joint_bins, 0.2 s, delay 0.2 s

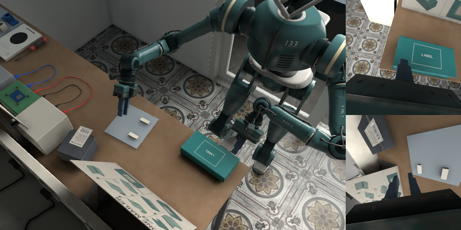R joints 39 43 -15 84 58 -75 -94, 612 -365 132, 60 25 -76, -76 -12 -64, 26. L joints 57 33 -79 125 21 -94 -98, 448 84 77, 67 -1 -75, -2 -100 0, 0. Torso joints 327. Base. Camera 1058 285 1193, -44 -37 -82, -63 78 -2

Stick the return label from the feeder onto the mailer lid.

126 132 138 111 143 145 94 59 128 128 128 128 128 128 128 0 128 128 128 128
